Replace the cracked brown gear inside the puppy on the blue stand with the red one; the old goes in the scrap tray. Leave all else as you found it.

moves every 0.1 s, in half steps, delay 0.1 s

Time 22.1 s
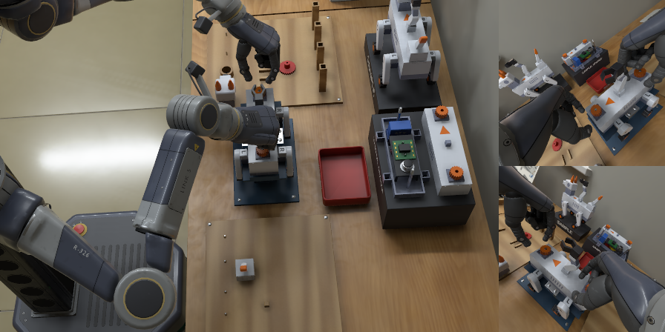C558 R487756426494598521596500529015t515525624i516566625m506543574r490540566l479539559e444731334 L489756462495597478403500523016t515476625i515433625m506457574r490460566l479461560e415741526

R521498461 L501498452
R524496460t494502499i500501500 L500496452
R524498451t491504499 L495500447t511495500
R512500444t489506499 L481500448t516493500
R475500443t483508499e475506463 L450500465t520491501
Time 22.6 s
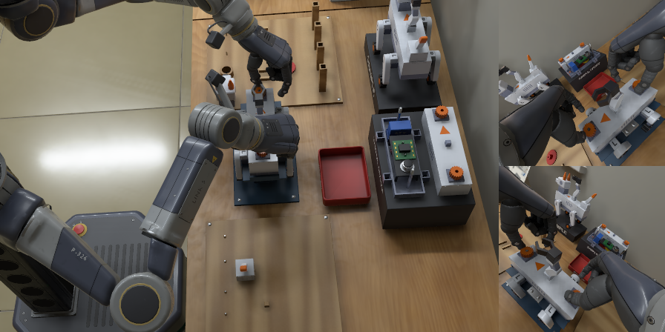C558 R494756420493597522595500530023t531519625i515569625m506544574r490540566l479539559e442732331 L492756454495598479402500522022t498481623i515431625m506457574r490460566l479461560e422740522

R441506456t480508500e472510464 L428500490t524484501
R442510494t483504499e488508488 L451500526t509493500
R459498534t496500500e510500513 L481498548t500501500
R469496545t501498500e517496521 L492500553t496503501
R469498541t503497501 L492502549
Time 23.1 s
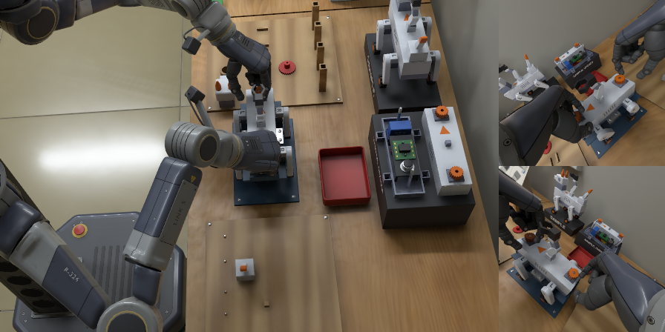C558 R485756414494597522596500529014t512527623i515570625m506544574r490540566l479539559e438733325 L482756453495598478403500523014t520473624i516431625m506457574r490460566l479461560e415743525

R467500549 L500500555i499506499
R479500552i503486499 L509500550t499501500i499514499
R520500539i503481499 L536498518i499515498e521484496
R564498518i501494499 L563496482i499504500e552474481
R562500488i499500500 L551500459i499499500e550482476
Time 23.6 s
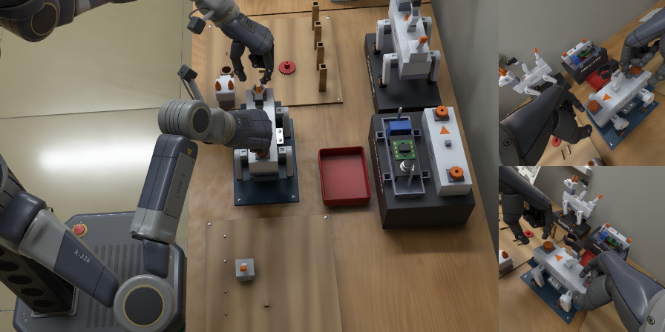C558 R483756425494598521596500529017t515524624i516568625m506543574r490540566l479539559e443732333 L485756463495597478403500522016t516476625i515432625m506457574r490460566l479461560e412743528

R537500466i499503500 L519502452i500497500e532492481
R522498460 L501498452
R524498460 L498496451i500499500
R524498451t491505499 L495500447t511496500
R520498445t489508499 L489500445t516494500
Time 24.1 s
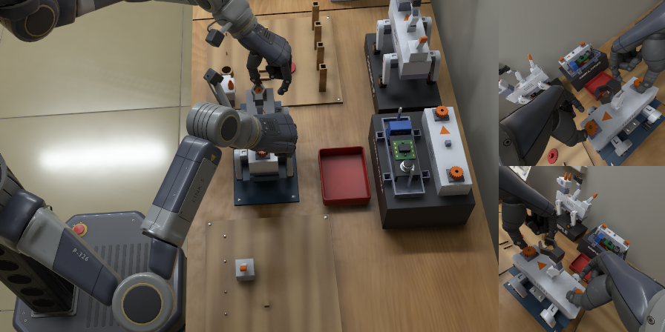C558 R493756421493597522595500530023t527518625i515569625m506544574r490540566l479539559e442731332 L492756455495598479402500522021t502480623i515431625m506457574r490460566l479461560e421739523

R515498452t484511499 L488500453t520489501
Rt481514499 Lt523481500
R507512488t485513498 Lt507492500
Rt495503499 Lt498500500
Rt500497500 Lt495503501
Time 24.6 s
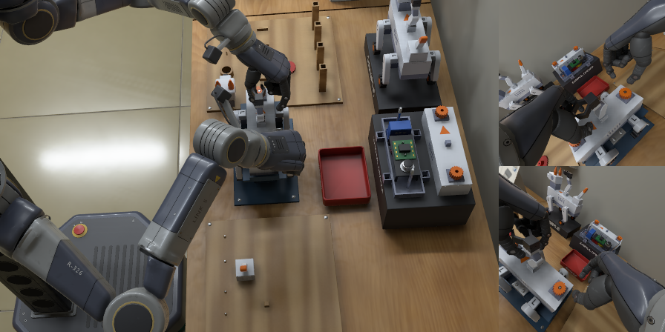C558 R497757412493597522596500529013t514528624i515569625m506544574r490540566l479539559e440732327 L492756445494598479403499523013t521472624i515431625m506457574r490460566l479461560e424740519

Rt502496501
R496496498 Lt498502500
R496498500 L496498500t499501500
R494498504t501499500 L494498504
hold
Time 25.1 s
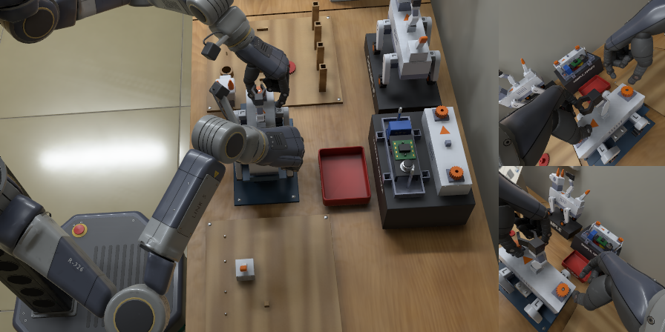C558 R496756414494597521596500529016t514525624i515569625m506544574r490540566l479539559e440732328 L491756447495597478403500523017t515475624i515431625m506457574r490460566l479461560e423740520

L497498503
hold
R498498499
R492498499 L493498501
R459498493e488500482 L462498512
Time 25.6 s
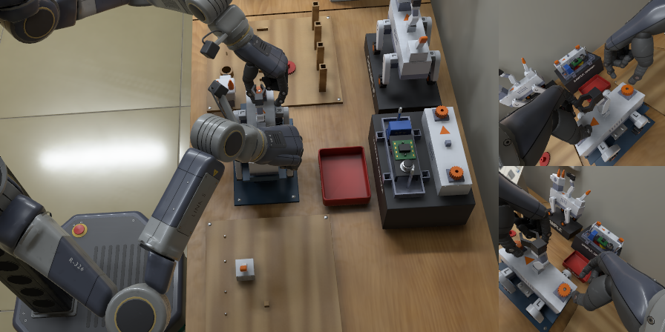C558 R495756414494597521596500529017t515524624i515569625m506544574r490540566l479539559e440732328 L490756448495597478403500523017t515476624i515431625m506457574r490460566l479461560e423740521

R432498490e481504474 L435498524
R440496506 L450496535
R464498528 L482498540
R474500539 L498502545e472500518
R466502546 L497502556e469500521
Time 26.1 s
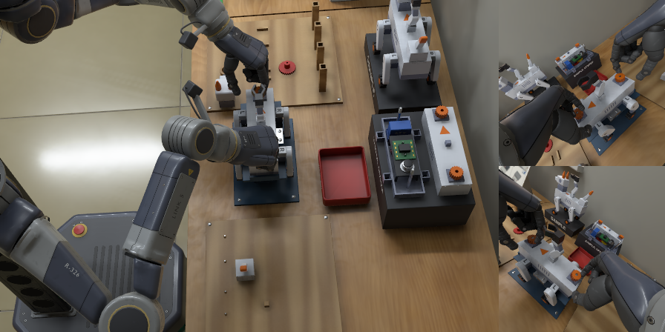C558 R484755415495598521596499528021t515524624i513576626m506543574r490540566l479539559e438733326 L481755453495597478403501524019t515476624i517427626m506457574r490460566l479461560e415743525

R467502551i502489499 L500502565i497505499e473500517
R478502554i503481499 L508508560i496510499e484500511
R521500538i503479498 L534510522i499513498e520490494
R562498514i501496500 L564500480i500503500e555478479
R559500485i500503500 L550498456i500499500e552482477
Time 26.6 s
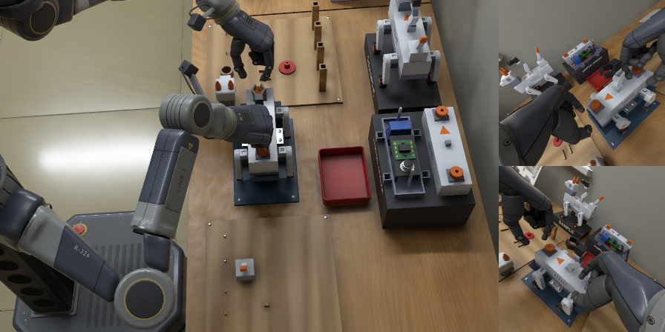C558 R484756427494598521596500529015t515524624i516565624m506543574r490540566l479539559e443731333 L486755464495597478403500523016t515476624i515433625m506457574r490460566l479461560e410743528

R535500465i499505501 L517500453e532492481
R522496464 L500498456e524496485
R522496466 L500496456i500499500e528494482
R523498458t492504500 L498498451t508497500
R516500450t490507499 L491500452t511492500
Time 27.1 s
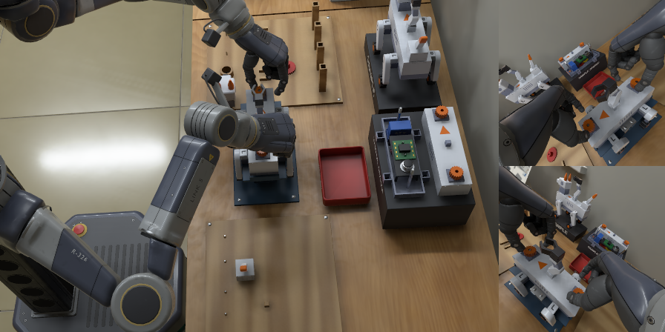C558 R492756421493597521595500530025t525517625i515570625m506543574r490540566l479539559e443731331 L491755454495598479403500522026t506485624i515431625m506457574r490460566l479461560e420740523

R482502453t487512499 L462500477t512487499
R444502473t490516498e476510470 L438502512t504493499
R439498510t499503499e491502490 L451498537t499499500
R459496534t502499500e510498513 L477496547t497501500
R471498540t503497500e516498523 L492498547
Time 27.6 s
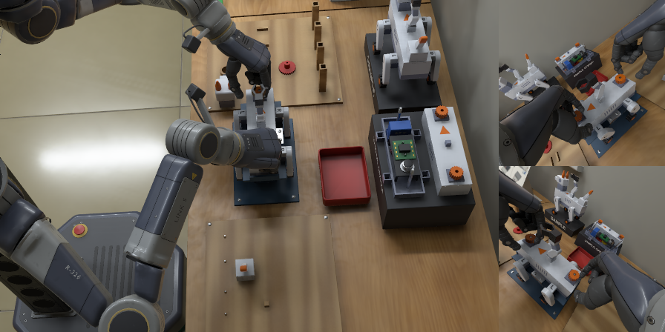C558 R485756414494598521596499529015t512527624i514571626m506543574r490540566l479539559e438733325 L481755453495597478403500523016t517474624i516429626m506457574r490460566l479461560e416743525

R468500543i501495499e517498525 L496502553
R467500549t501499500i502488499e518498528 L501500562i498508499
R476500550i503482499e519498530 L504500554t499501500i498517498
R517498536i503482498e518494528 L532498516i499515498
R562498514i500497499e517492527 L562498479i499502500
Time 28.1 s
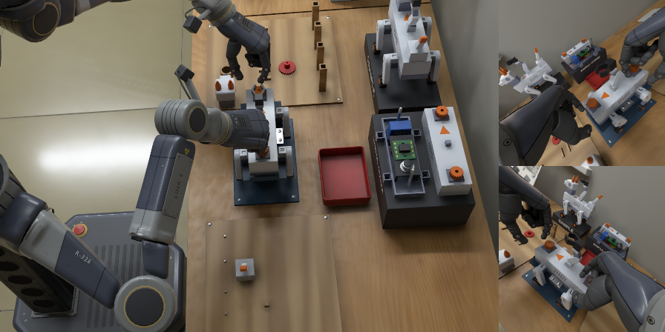C558 R480756425494598521596500529016t515524624i515568625m506543574r490540566l479539559e443732332 L482756465495597478403500522016t515475624i516432625m506457574r490460566l479461560e409744529

R563502486i499503500e506494507 L549500458i500498501
R537502466e492500483 L518500453
R521498463e487504479 L502498457
R521496463e488502482 L500496456i500499500
R523498458t492503500e487500479 L497498453t508497501
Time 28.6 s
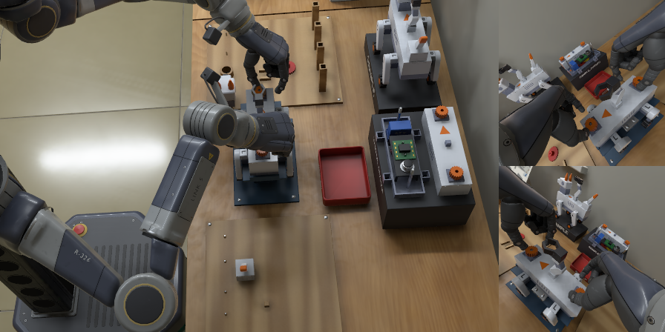C558 R492756422493597522595500530020t523521625i515569625m506544574r490540566l479539559e443731332 L491755456495598479403500522020t507479624i515431626m506457574r490460566l479461560e419740524

R516498450t490505499 L487500450t513493501
R479498449t487509499 L460500471t515488501
R446502463t486515498 L438502507t507490499e458518525
R442500507t495506499 L453500536t499498500
R460496535t499500500 L479498548t496501500
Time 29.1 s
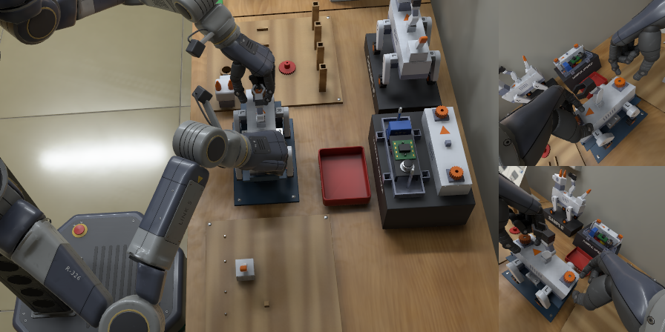C558 R487756412494597522596500529015t513526624i515569625m506544574r490540566l479539559e438733325 L483756450495598479403500523015t519473624i515431626m506457574r490460566l479461560e419742524

R471498542t502498501 L492498549t496502500
R465500544i501497500e516494523 L496500553t498502500
R466502548i502489500e518490523 L500500559i497509498
R476500549i503482499e518494528 L503500552i497517498
R520498535i502483498e519494530 L530498516i500514498
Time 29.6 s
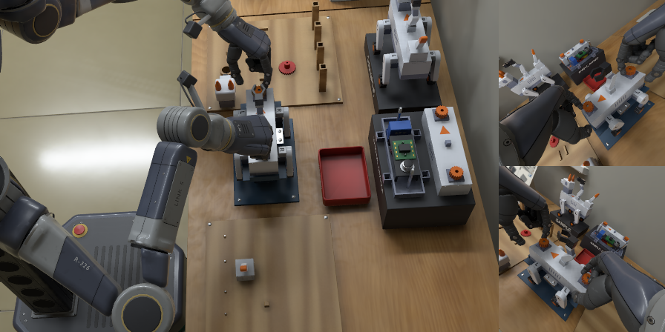C558 R481756423494597522596500529019t515525625i515574626m506543574r490540566l479539559e441732330 L482756462495597478403500523018t515476625i515428626m506457574r490460566l479461560e410743528

R563498515i500497500e517492525 L564498480i500502500
R561502485i499503500e505494504 L551500459i500498501
R535502465 L518500453
R521498463i500502500 L500498456i500498500
R522496464t497501499 L498496455
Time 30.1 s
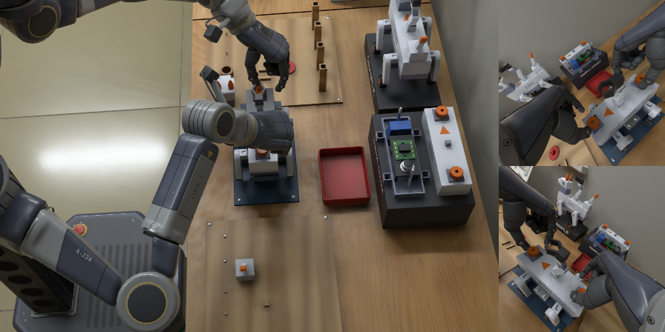C558 R491756422493597522595500530018t520523625i515568625m506544574r490540566l479539559e444731333 L491756457495598479403499522019t510478624i515431626m506457574r490460566l479461560e418740525

R523498458t492503499 L498498451t508497500
R516498450t490505498 L489500451t513494500e516496489
R481498450t489509498 L459500473t515487500e485506509
R447498466t488516498 L438500507t507490499e456518524
R440498508t496505499 L452500535t499498500e454518525
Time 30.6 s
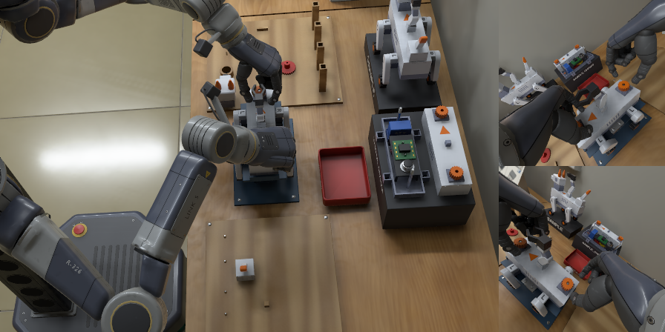C558 R490756413494597522596500529018t516523624i515569625m506544574r490540566l479539559e439732327 L486756449495598479403500523016t518475624i515431625m506457574r490460566l479461560e421740522

R458496536t499500500 L479498548t497502500e467508520
R471498542t502498501 L492498549t497502500
R467500545 L496500553
R466502548i502488499 L499500561i497508499
R470500548i503482499e517494525 L497500556t499500500i497517498
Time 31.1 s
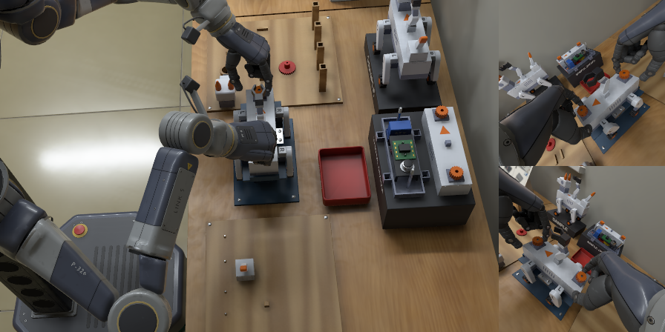C558 R483756419494597522596499528024t515525624i513583626m506544574r490540566l479539559e440733328 L482756458495598478403500523023t516475624i516417626m506457574r490460566l479461560e412743527

R482498527i502483498 L496498529i500514498
R496498505i500498500 Li500502499
Ri499503500 Li500498500
Li500497501
Ri500502500
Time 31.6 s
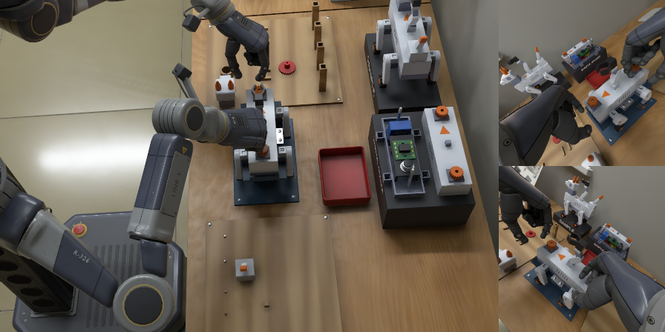C558 R479756424494597521596500529016t515525624i515568625m506543574r490540566l479539559e443732332 L482756464495597478403500523016t515475624i515432625m506457574r490460566l479461560e408744529

hold
R498498499 L498498499
R502500495 L502498495
R503502493 L503500493
hold
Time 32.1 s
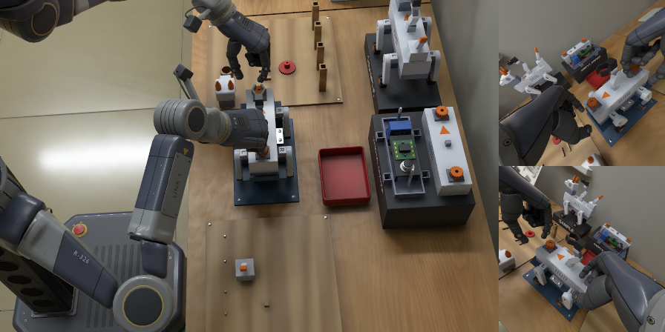C558 R480756424494597521596500529016t515525624i515569625m506544574r490540566l479539559e442732332 L482756464495597478403500523016t515475624i515431626m506457574r490460566l479461560e409743529

hold
hold
R534498506 L532498486
R566498509 L562498473
R559500491 L547500464e546480479
R531500470 L514500458e528488486
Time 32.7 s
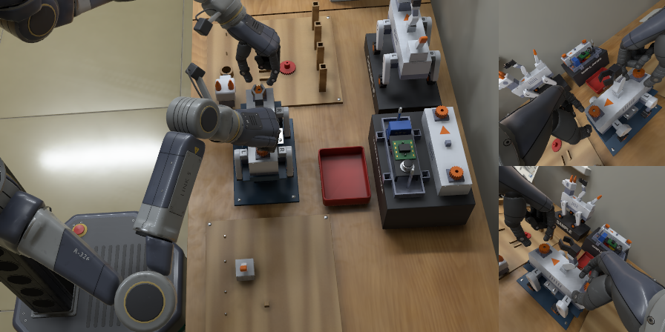C558 R487756425493598521596500529016t515525624i515569625m506544574r490540566l479539559e444732334 L489756461495597478403500523016t515475624i515431626m506457574r490460566l479461560e415741526

R519496462 L498496455
R524496460 L500496452
R527498455t491504499e488496477 L499498447t510497501
R519498447t490507499e485498474 L490500448t515494501
R483496449t487513498e478504466 L461500470t519487501
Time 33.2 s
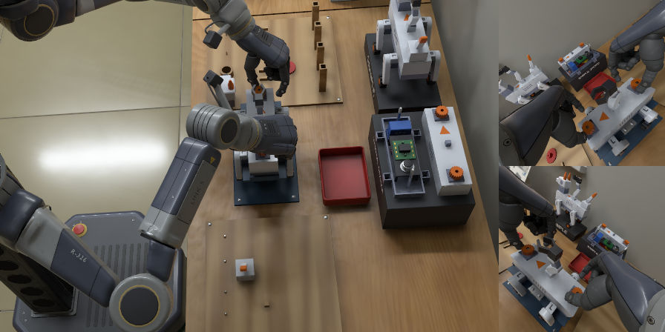C558 R493756420493597522595500530027t527514625i515569625m506544574r490540566l479539559e442732330 L491755453495598479403500522027t501486624i515431626m506457574r490460566l479461560e422739522

R448498470t489518497e476510470 L440502506t511487499
R441498511t497504499e492506492 L451500537t500497500
R458498536t501499500e511500516 L479498548t496501500
R471498542t503497501e516498523 L494498548t495503500
R469500541e516498523 L496500549
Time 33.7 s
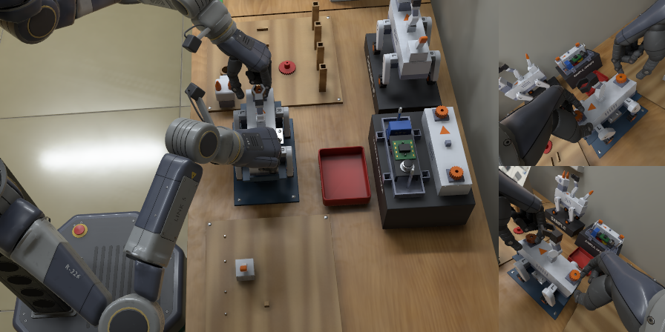C558 R485756414494598521596499528015t513527624i514571625m506544574r490540566l479539559e438733325 L482756453495597478403500523016t518474625i516429626m506457574r490460566l479461560e415742525

R467502545i502491500 L496500553i499508499
R476500544t501499500i503485499 L500500544i500513498
R517498531i502485498 L529498513i501511498
R562498514i500497499 L560498483i500502500
R560502487i499502500 L550500461i500498501e548480480
